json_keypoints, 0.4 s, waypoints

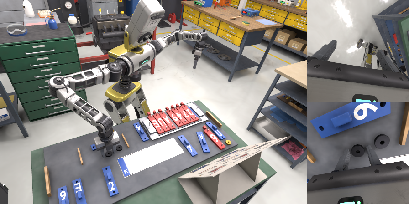R 254 -510 24, 2 -1 -100, 50 87 0, 45. L 319 398 184, 0 0 -100, 24 -97 0, 110. Base. Camera 716 -914 860, -38 68 -63, 84 54 7
{"right": {"points": [251.8, -509.7, 144.4, 237.8, -538.6, 24.3, 270.1, -482.1, 24.5]}, "left": {"points": [319.2, 398.8, 304.4, 334.9, 335.4, 184.6, 303.2, 461.5, 184.2]}, "base": [0.0, 0.0, 0.000]}

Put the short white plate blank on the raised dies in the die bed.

{"right": {"points": [255.2, -506.2, 170.9, 240.5, -534.8, 50.8, 274.1, -479.0, 51.1]}}
